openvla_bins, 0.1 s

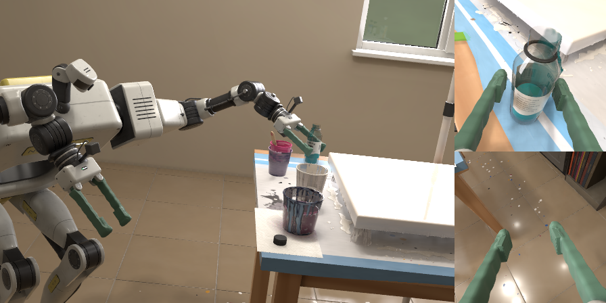R -256 163 1363, 60 80 -8, -43 24 -87, 57. L 304 -11 2099, 64 64 -42, -65 17 -74, 69. Camera 673, 10 -94 -31

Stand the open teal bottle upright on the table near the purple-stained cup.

128 128 128 128 128 128 118 128 128 128 128 128 128 176
